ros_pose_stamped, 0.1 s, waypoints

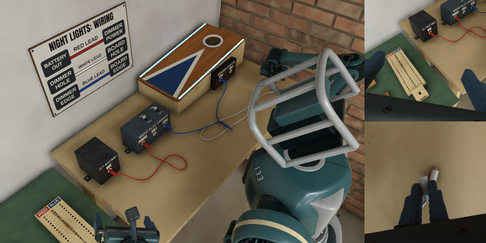R 196 -696 72, -3 -44 -90, -100 5 1, 11. L 392 297 324, 60 -62 -50, -80 -48 -36, 110. Base. Camera 98 636 1088, 27 -65 -71, -93 -38 0
right_pose: {position: {x: 0.1959, y: -0.6958, z: 0.0722}, orientation: {x: 0.672, y: -0.706, z: 0.152, w: 0.166}}
right_gripper: {position: 0.0107}
left_pose: {position: {x: 0.3918, y: 0.2975, z: 0.3241}, orientation: {x: 0.706, y: -0.501, z: 0.492, w: 0.093}}
left_gripper: {position: 0.1100}
base: {forward: 0.0000, left: 0.0000, turn_left: 0.000}

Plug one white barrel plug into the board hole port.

right_pose: {position: {x: 0.2697, y: -0.7068, z: 0.0754}, orientation: {x: 0.843, y: -0.488, z: 0.191, w: 0.117}}
right_gripper: {position: 0.0000}
left_pose: {position: {x: 0.3917, y: 0.2973, z: 0.3240}, orientation: {x: 0.706, y: -0.501, z: 0.492, w: 0.093}}
base: {forward: 0.0001, left: 0.0005, turn_left: 0.001}
